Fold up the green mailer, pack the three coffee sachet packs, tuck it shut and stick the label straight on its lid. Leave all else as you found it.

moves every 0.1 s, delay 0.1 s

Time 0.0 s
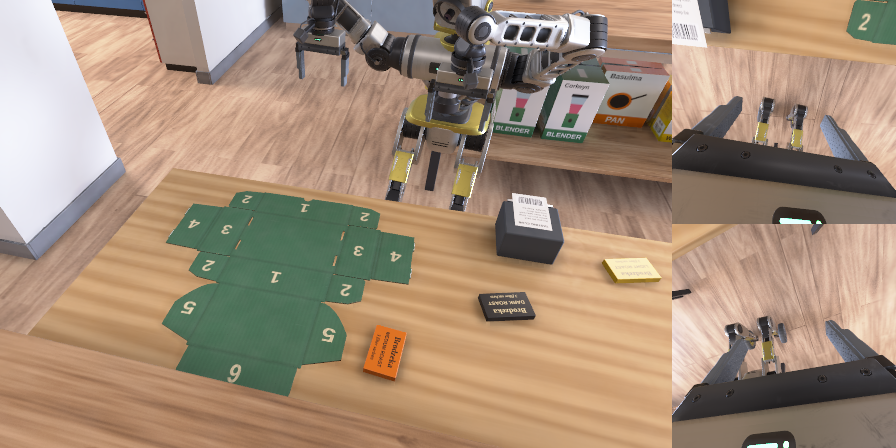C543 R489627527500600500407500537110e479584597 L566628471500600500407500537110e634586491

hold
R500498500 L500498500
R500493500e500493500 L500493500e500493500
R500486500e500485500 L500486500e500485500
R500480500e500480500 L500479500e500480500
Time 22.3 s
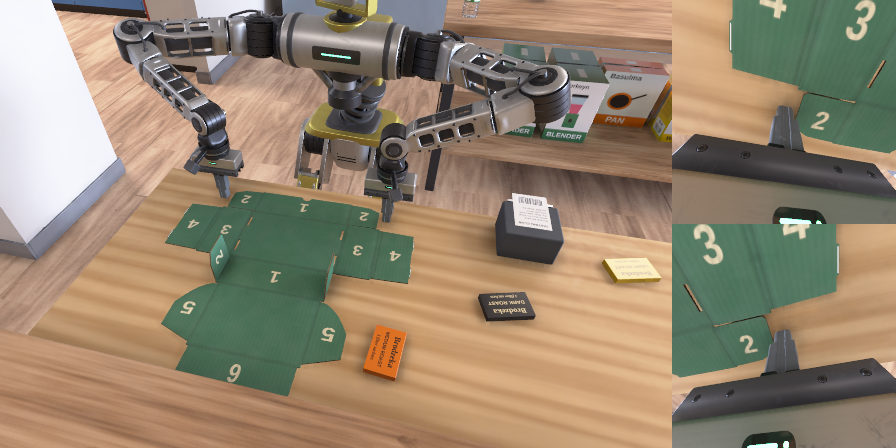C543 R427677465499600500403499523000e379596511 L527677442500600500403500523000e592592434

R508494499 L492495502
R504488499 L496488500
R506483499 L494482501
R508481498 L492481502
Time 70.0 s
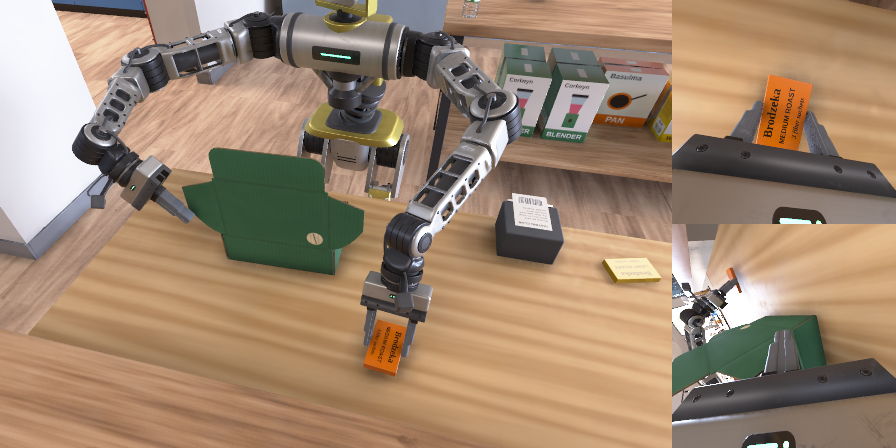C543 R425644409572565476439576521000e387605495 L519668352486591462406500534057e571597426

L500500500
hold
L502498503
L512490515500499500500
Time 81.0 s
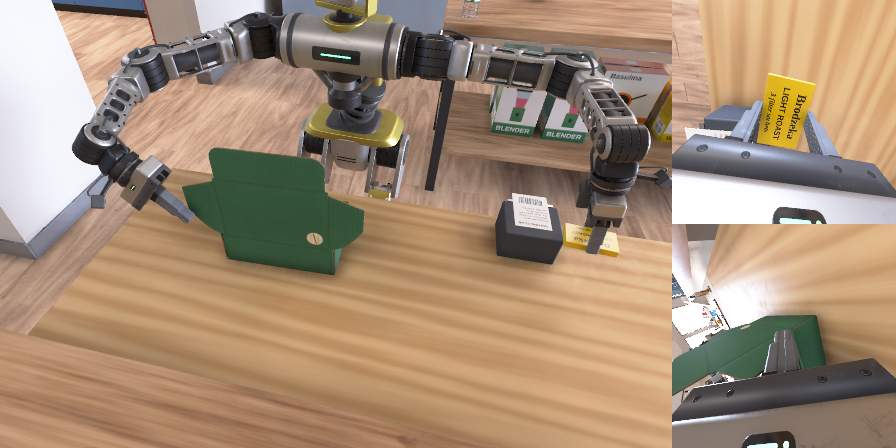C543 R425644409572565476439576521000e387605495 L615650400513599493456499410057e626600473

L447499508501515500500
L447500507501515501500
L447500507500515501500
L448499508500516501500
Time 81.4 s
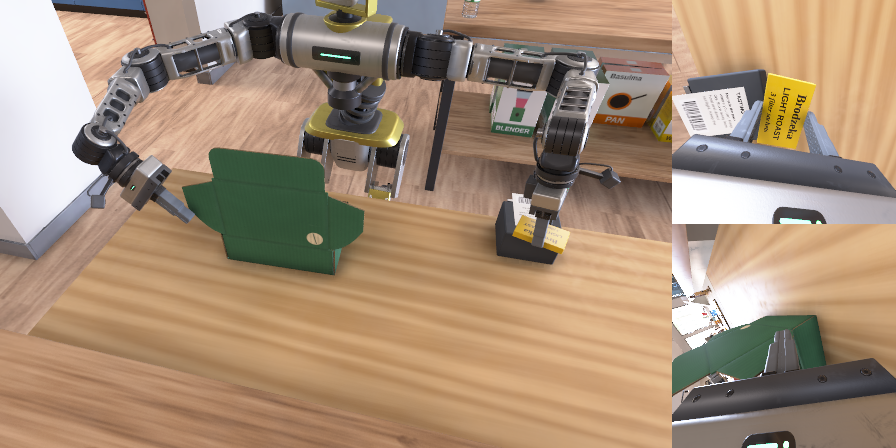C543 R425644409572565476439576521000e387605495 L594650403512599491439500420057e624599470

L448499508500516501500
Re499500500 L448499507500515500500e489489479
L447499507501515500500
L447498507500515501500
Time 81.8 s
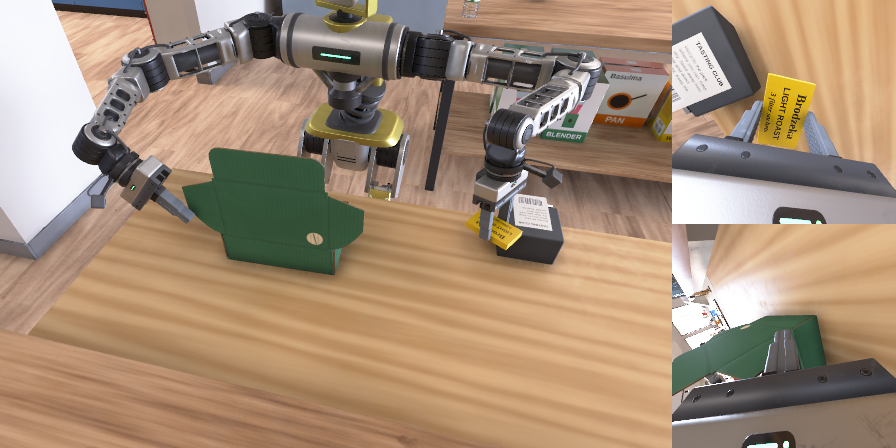C543 R425644409572565476439576521000e387605495 L571649407509599489422500437057e620595461

L448500508500515501500
L448499507500515500500
L448499508501516500500e473485470
L447499508501516501500
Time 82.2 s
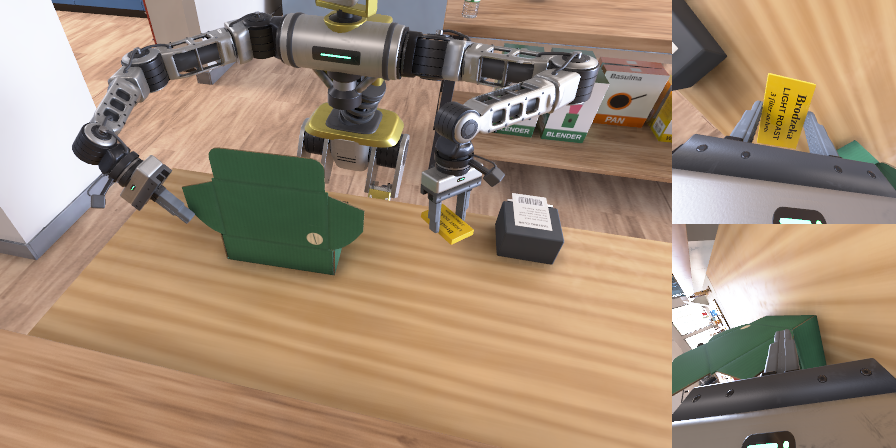C543 R425645409572565476439576521000e387605495 L548649410506599487410500457057e609590448

L448498507500515501500
L447499507500515501500
L447499508500515500500
L448498507500515500500
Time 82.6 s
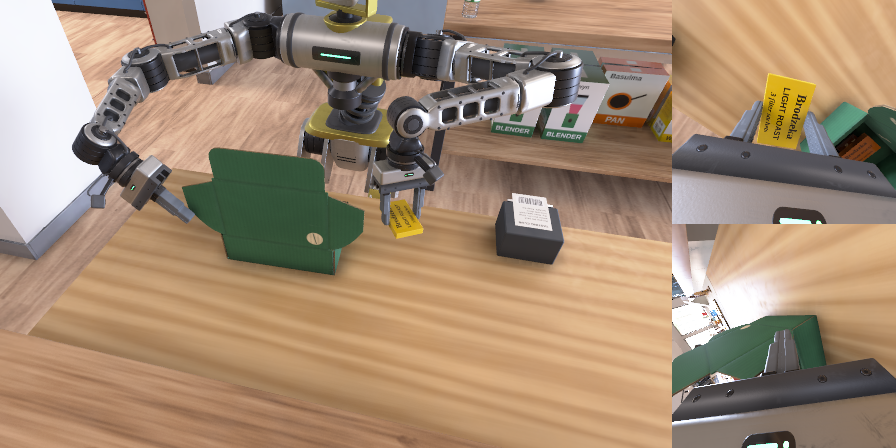C543 R425644409572565476439576521000e387605495 L525649414503599487402500479057e593586436

L448499507500516501500e457493480
L448499507500516501500e455493483
L447499508500515500500e455494486
L447499508500515500500
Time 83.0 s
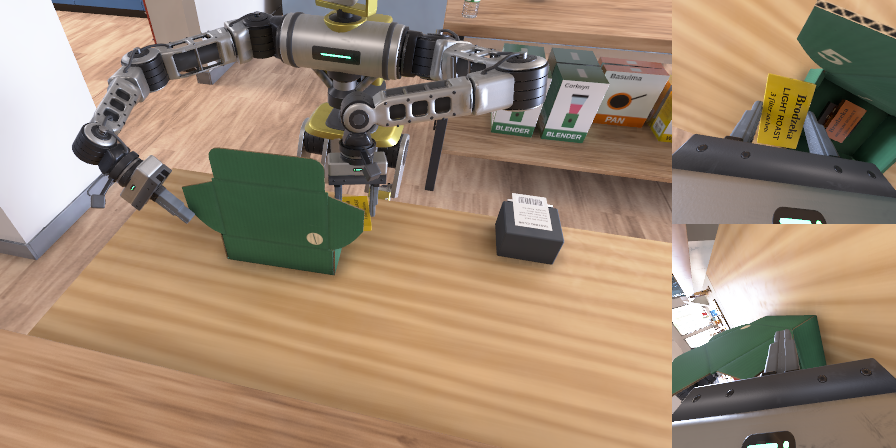C543 R425645409572565476439576521000e387605495 L502648418500599487400500503057e573583428

L448499507500515501500
L448499507500511501500
L449501507499506501500
L457515507
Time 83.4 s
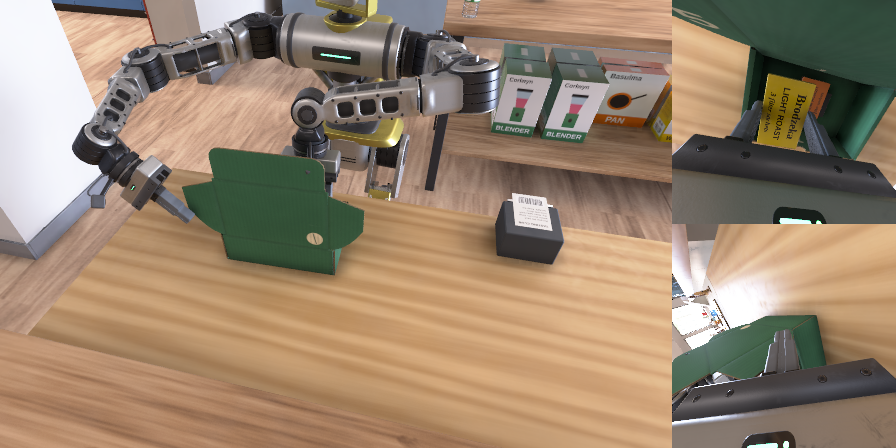C543 R425644409572565476439576521000e387605495 L476649421497599486402500520057e551584426

L468529505
L484536502500500500500
L496536500
L500529499
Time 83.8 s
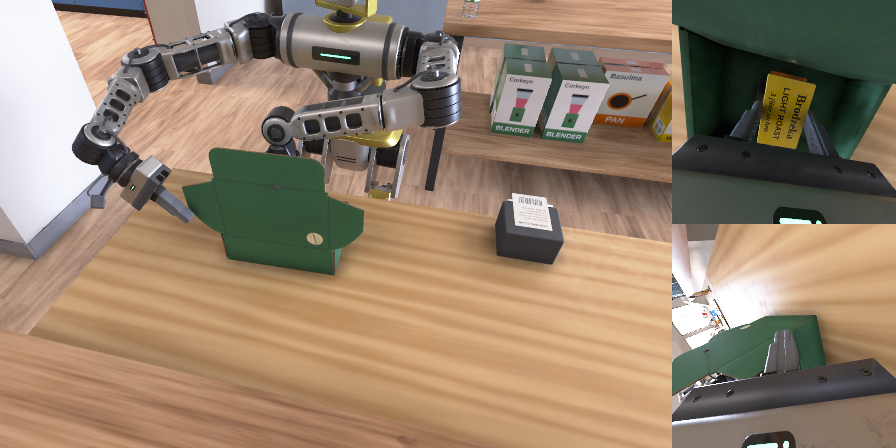C543 R425644409572565476439576521000e387605495 L470663422498599486402500520057e541592426

L500520500
L500510500
L501503500
hold
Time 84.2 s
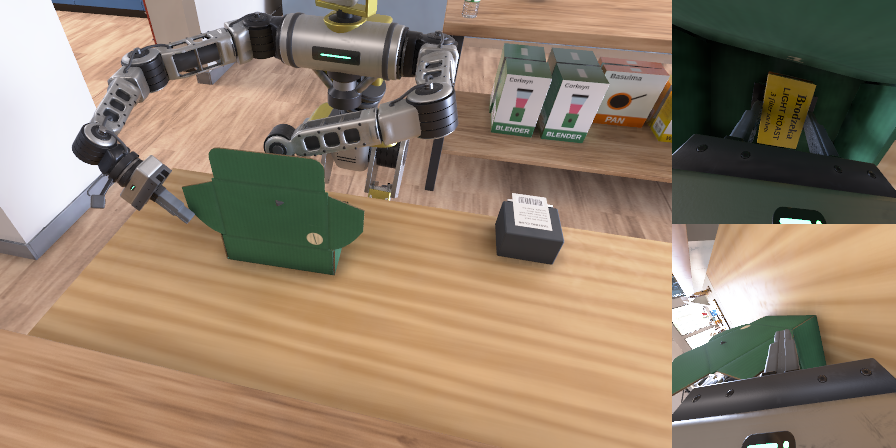C543 R425644409572565476439576521000e387605495 L470668422497599486402500520057e541595426

hold
L500500500500500500513
hold
hold
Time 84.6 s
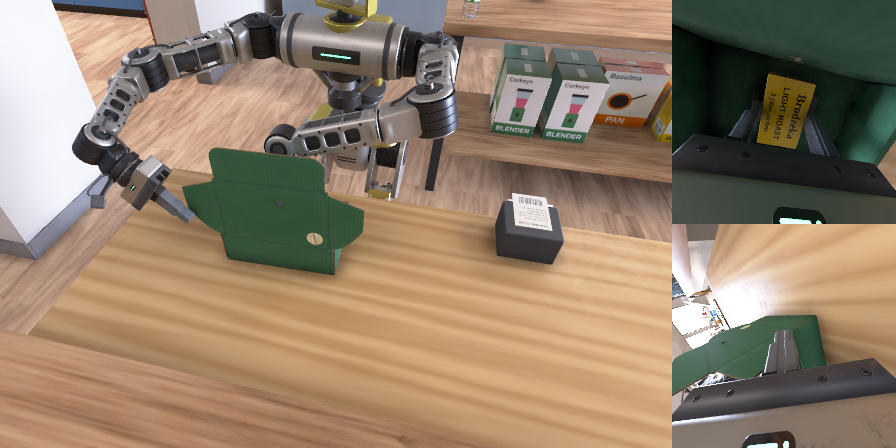C543 R425644409572565476439576521000e387605495 L470668422497599486402500520070e541595426

hold
L500496500
L500479500
L501460500
L502451500e507472503
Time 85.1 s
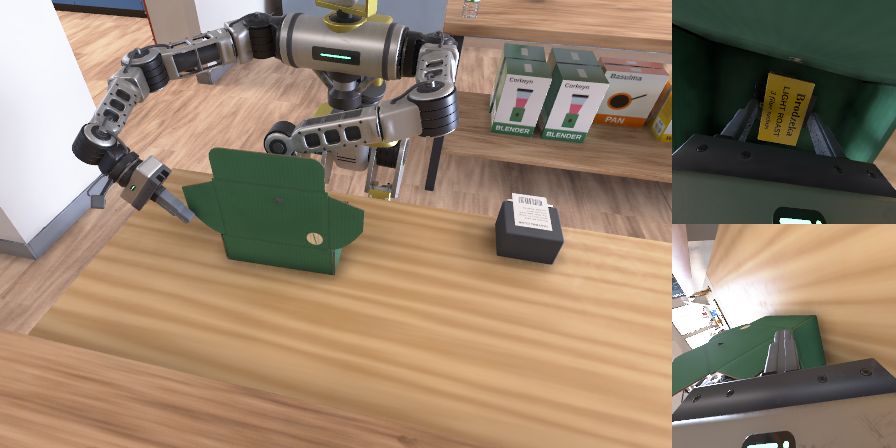C543 R425645409572565476439576521000e387605495 L470662422497599486402500520070e542590426

L503451500499500500463e507471504
L504451500
L504451501499500500460
L504451501499500500465
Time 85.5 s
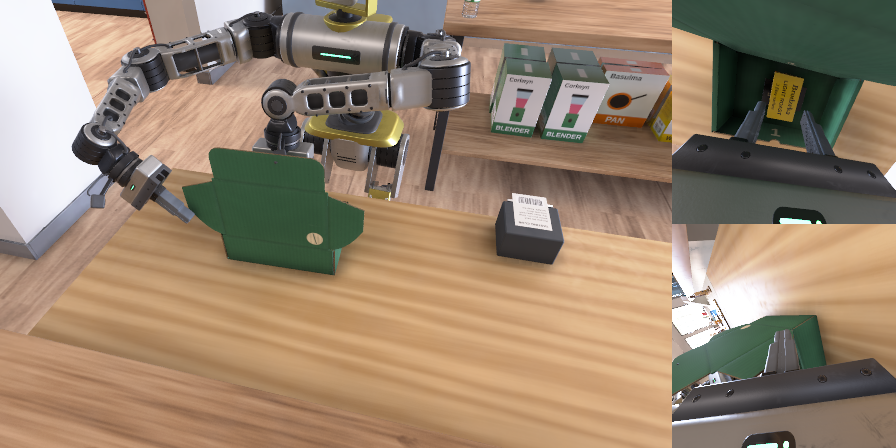C543 R425644409572565476439576521000e387605495 L471640423497599485402500520026e545578428

L504450500499500500500
L505450500
L505451500499500500500
L504452500
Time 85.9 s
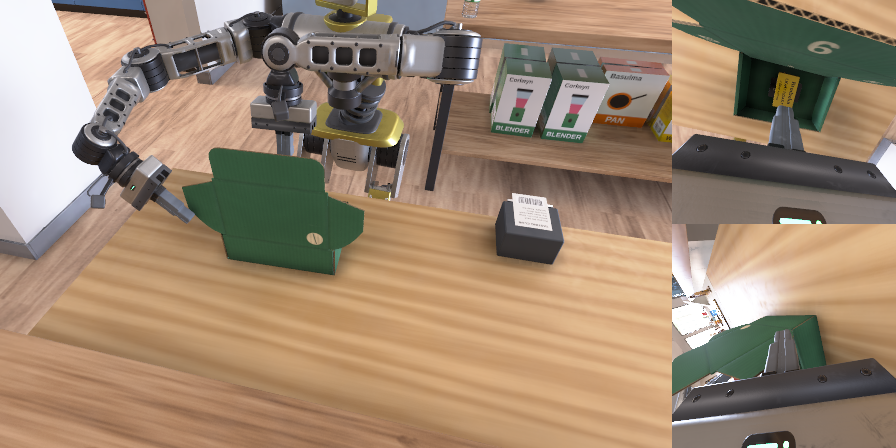C543 R425645409572565476439576521000e387605495 L473618423496599484402500520000e547569432

L503453498
L500460487
L497470473
L494484463e484497505
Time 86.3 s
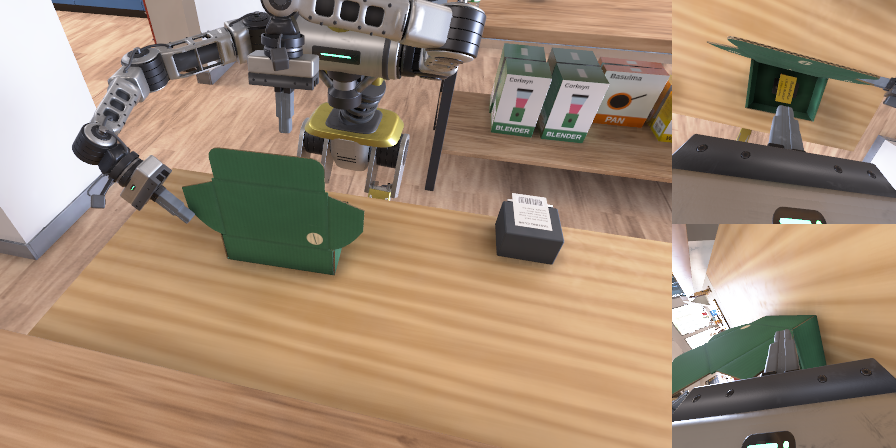C543 R425644409572565476439576521000e387605495 L474597417496599483402500520000e545563435

L493497460e482502503
L494508470
L497516483
L499517493
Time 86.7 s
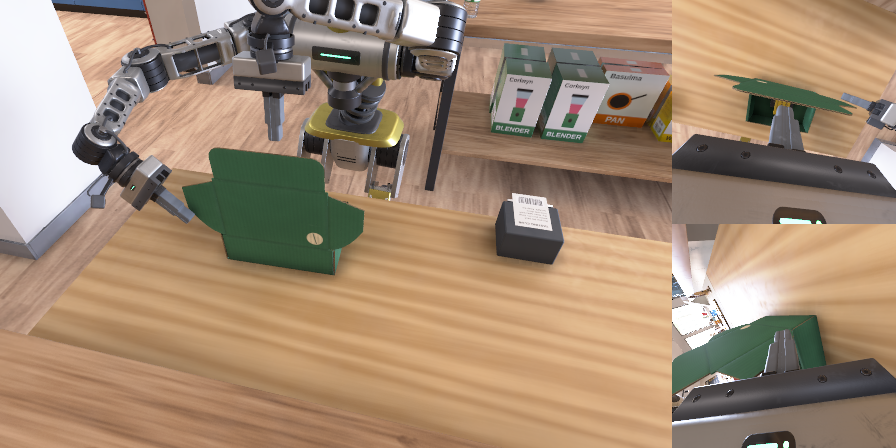C543 R425645409572565476439576521000e387605495 L471598405497599484402500520000e539565435

L500513500
L501509507
L503507514
L504510519
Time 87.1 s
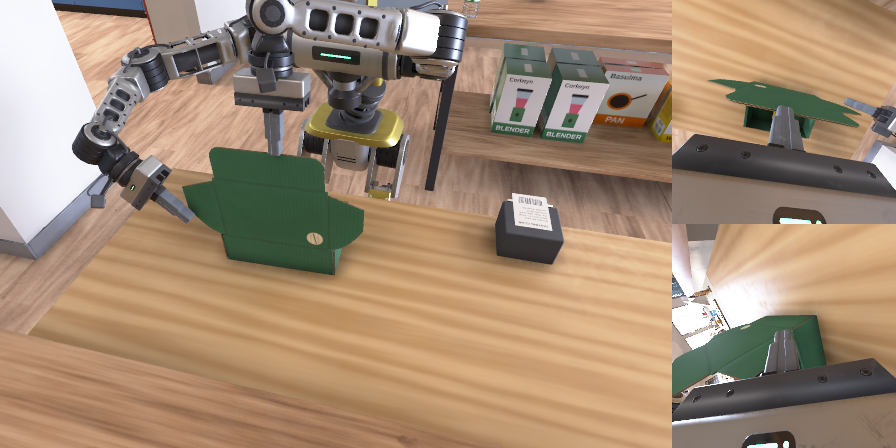C543 R425644409572565476439576521000e387605495 L472602406496598482402500520000e542566434

L504515521
L504522522
L504530521
L503538516
